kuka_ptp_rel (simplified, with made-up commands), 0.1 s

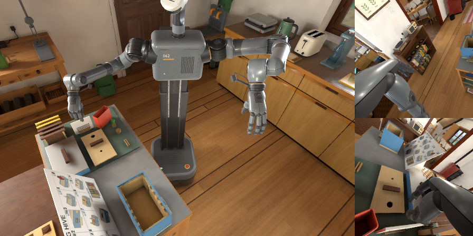R joints -44 24 50 122 71 -71 -35, 219 -579 165, 1 -1 -100, 100 1 1, 8, tips 17 30 124, 25 63 125, 6 44 75, -13 40 66. L joints 78 93 -60 106 -94 69 -144, 557 252 443, 0 0 -100, -100 0 0, 96, tips 17 13 122, 29 -106 123, 6 -107 125, -18 -107 121. Torso joints 821. Base. Camera 1123 -123 1088, -68 9 -73, 9 99 3

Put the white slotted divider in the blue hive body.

R: PTP_REL {A1 0.37, A2 0.62, A3 0.96, A4 -2.60, A5 2.17, A6 -0.42, A7 -2.73}
